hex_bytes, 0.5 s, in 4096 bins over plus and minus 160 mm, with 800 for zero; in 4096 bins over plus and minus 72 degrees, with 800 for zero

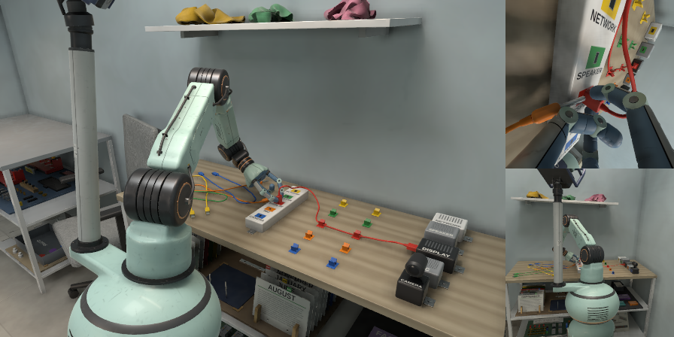R 67 571 1130, 64 58 -51, 28 -79 -54, 24, tips 0 28 102, 16 0 144, -13 9 145. Base. Camera 622, -1 37 93, 100 3 0

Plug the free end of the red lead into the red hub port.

8077FF7FD7E57B778AEF0800800800800800800800800800800800800
